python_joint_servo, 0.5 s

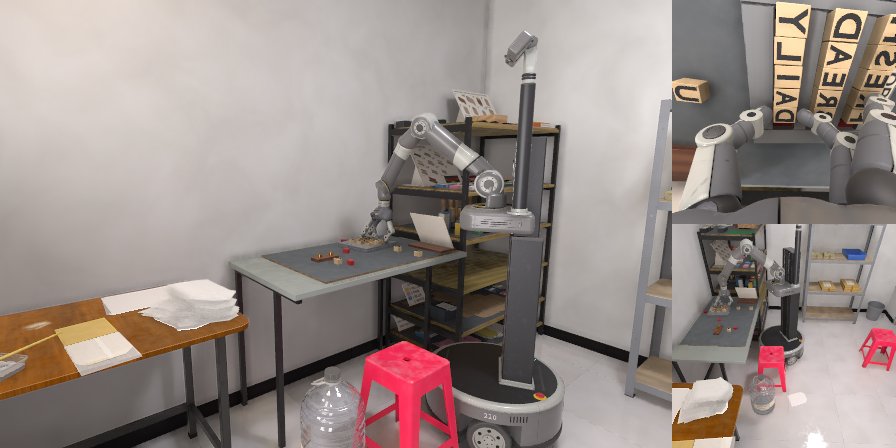R joints 0 43 -22 105 16 39 -23, 588 -166 56, 5 -3 -100, 91 -41 6, 33, tips 0 -28 176, 30 109 169, 0 28 178, -30 109 168. Torso joints 742. Base. Camera 27 1887 491, 37 -91 -17, -93 -37 -1
arm.servo_j([0.000, 0.751, -0.377, 1.832, 0.279, 0.674, -0.401])
arm.gripper.move(0.033)
arm.move_thumb(0.000, -0.028, 0.176)
arm.move_index(0.030, 0.109, 0.169)
arm.move_middle(0.000, 0.028, 0.178)
arm.move_ring(-0.030, 0.109, 0.168)
torso.move(0.742)
base.move(0.000, 0.000, 0.000)

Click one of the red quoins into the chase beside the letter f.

arm.servo_j([-0.038, 0.721, -0.396, 1.825, 0.248, 0.716, -0.380])
arm.gripper.move(0.035)
arm.move_thumb(0.000, -0.030, 0.175)
arm.move_index(0.030, 0.118, 0.162)
arm.move_middle(0.000, 0.028, 0.179)
arm.move_ring(-0.030, 0.119, 0.162)
